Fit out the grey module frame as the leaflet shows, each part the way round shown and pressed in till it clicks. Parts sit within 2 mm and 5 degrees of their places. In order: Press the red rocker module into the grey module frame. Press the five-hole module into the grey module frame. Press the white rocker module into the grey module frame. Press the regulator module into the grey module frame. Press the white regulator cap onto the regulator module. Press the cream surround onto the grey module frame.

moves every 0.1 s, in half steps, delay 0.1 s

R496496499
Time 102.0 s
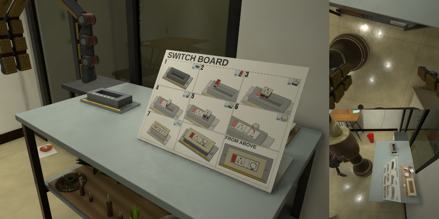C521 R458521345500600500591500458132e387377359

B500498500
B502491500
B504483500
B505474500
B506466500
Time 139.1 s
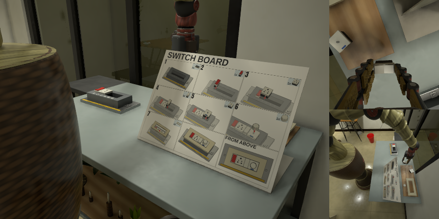C521 R517566493500600500415500447045e474426428

R374496535500482500500
R376494536502482501500
R378496536501480503500
R378496534499480502500
R378496534499482502500
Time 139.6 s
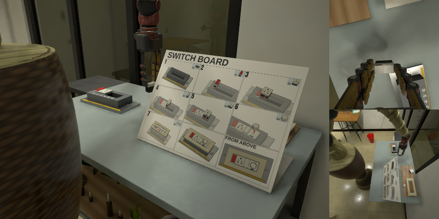C521 R484565504501600500426501433045e456421435

R378496534501482503500
R383496534501482503500
R392498531501484503500
R406498527499486502500
R430502520499490502500
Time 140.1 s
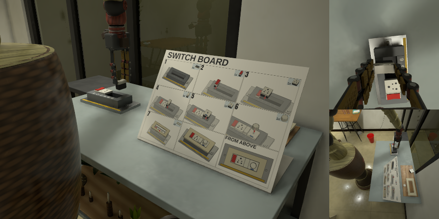C521 R453566513500600500437500422045e438420441

R451502515502492501500
R473504505
R489502501
R496500499
hold
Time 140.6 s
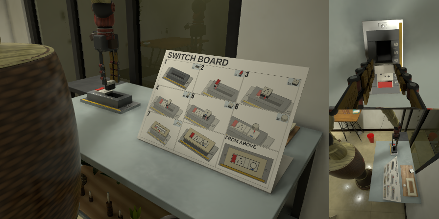C521 R443567516500600500441500419045e432422443

R501496498
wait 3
R501496496
R504496495
hold
R503496497
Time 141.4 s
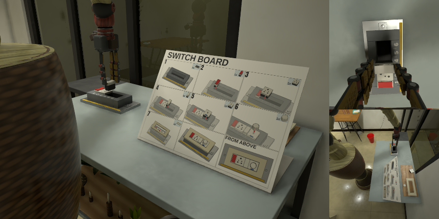C521 R443567516500600500441500419045e432422443

hold
hold
R501504498
R499512496
R499520496
R501522498
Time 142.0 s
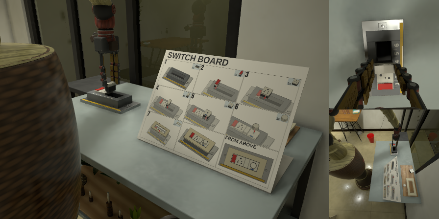C521 R443570516500600500441500419045e432424443

R501522496
R501518496
R501516496
R501514496500500500510
R501510496500500500506
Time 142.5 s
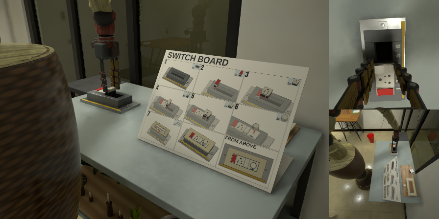C521 R443575516500600500441500419045e432428445

R501506496
hold
hold
hold
hold
